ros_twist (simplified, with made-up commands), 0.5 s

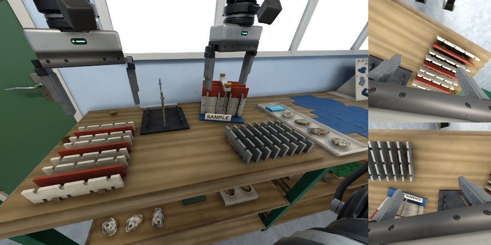R 376 -290 1124, 0 0 -100, 0 100 0, 110. L 403 6 1110, 0 0 -100, 0 100 0, 110. Base. Head -26 33. Camera 120 -39 1216, 75 -36 -55, -43 -90 0

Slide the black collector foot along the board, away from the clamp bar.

right_twist: {linear: {x: 0.000, y: 0.000, z: 0.000}, angular: {x: 0.00, y: 0.00, z: 0.00}}
right_gripper: {position: 0.110}
left_twist: {linear: {x: 0.001, y: 0.001, z: 0.000}, angular: {x: 0.00, y: 0.00, z: 0.00}}
left_gripper: {position: 0.110}
cmd_vel: {linear: {x: 0.000, y: 0.000}, angular: {z: -0.559}}
head: {pan: 0.00, tilt: 0.00}
